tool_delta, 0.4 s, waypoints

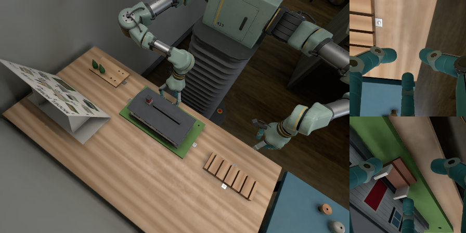R 72 808 505, -14 97 -20, 99 12 -9, 71, tips 0 -45 146, 36 21 146, -38 23 146. L 441 680 229, 0 100 0, -6 -1 100, 35, tips 0 26 146, 22 -13 146, -22 -13 146. Base. Camera 859, 10 89 44, 99 -11 0

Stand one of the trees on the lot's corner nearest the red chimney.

R509490472500501499491t500508501i493497501m507495500 L500500500500500500501t500500500i500500500m500500499 B500500500
